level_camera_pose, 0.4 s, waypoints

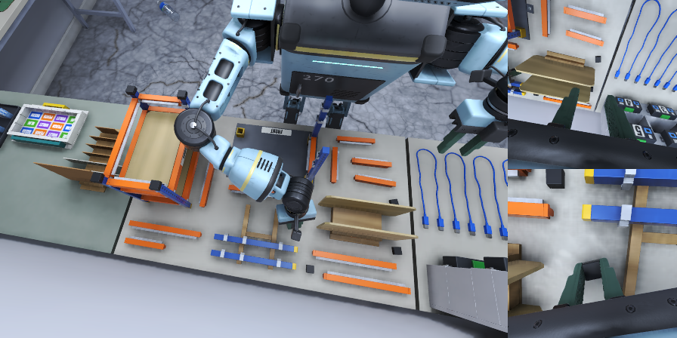R 96 796 88, 5 96 -27, -99 1 -14, 23. L 439 506 226, -3 98 -21, 99 0 -16, 39. Base. Camera 834, -4 94 34, 100 5 0
R524699272505596473401501486023 L610627306497598479599500484039 B500500500

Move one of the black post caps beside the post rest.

R524704272505596473401501487000
